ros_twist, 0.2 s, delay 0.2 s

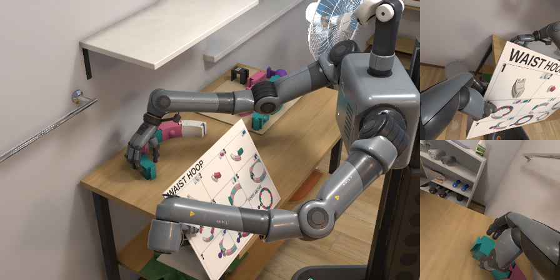R 746 -129 55, -9 10 -99, 76 66 0, 51, tips 17 13 124, 27 80 125, 6 80 125, -16 80 121. L 581 301 148, -67 -55 -50, -74 44 51, 0, tips 17 -39 124, 24 -52 125, 6 -53 124, -13 -53 121. Camera 510 1409 1205, 1 -82 -57, -100 0 -2

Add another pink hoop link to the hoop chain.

right_twist: {linear: {x: -0.105, y: -0.133, z: 0.065}, angular: {x: -0.15, y: -0.10, z: 0.02}}
right_gripper: {position: 0.051}
right_thumb: {thumb_x: 0.000, thumb_y: 0.000, thumb_z: 0.000}
right_index: {index_x: 0.000, index_y: 0.000, index_z: 0.000}
right_middle: {middle_x: 0.000, middle_y: 0.000, middle_z: 0.000}
right_ring: {ring_x: 0.000, ring_y: 0.000, ring_z: 0.000}
left_twist: {linear: {x: 0.000, y: 0.000, z: 0.000}, angular: {x: 0.00, y: 0.00, z: 0.00}}
left_gripper: {position: 0.000}
left_thumb: {thumb_x: 0.000, thumb_y: 0.000, thumb_z: 0.000}
left_index: {index_x: 0.000, index_y: 0.000, index_z: 0.000}
left_middle: {middle_x: 0.000, middle_y: 0.000, middle_z: 0.000}
left_ring: {ring_x: 0.000, ring_y: 0.000, ring_z: 0.000}
